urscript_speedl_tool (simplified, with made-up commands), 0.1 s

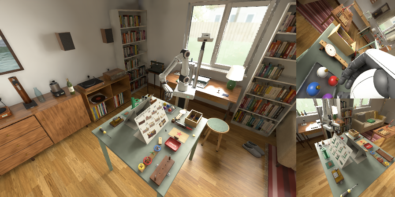R 240 912 1346, -17 96 -23, 69 -6 -73, 16, tips 21 48 176, 34 85 178, 9 85 178, -14 57 94, -30 55 85. Base. Camera 1064, -1 56 83, 100 1 0

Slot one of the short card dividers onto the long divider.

speedl(in_tool([-0.081, -0.210, 0.020, 0.00, 0.12, 0.03]), a=5)
rq_move(225)
set_thumb([0.000, 0.000, 0.000])
set_index([0.000, 0.000, 0.000])
set_middle([0.000, 0.000, 0.000])
set_ring([0.000, 0.000, 0.000])
set_little([0.000, 0.000, 0.000])
set_base([0.000, 0.000, 0.00])
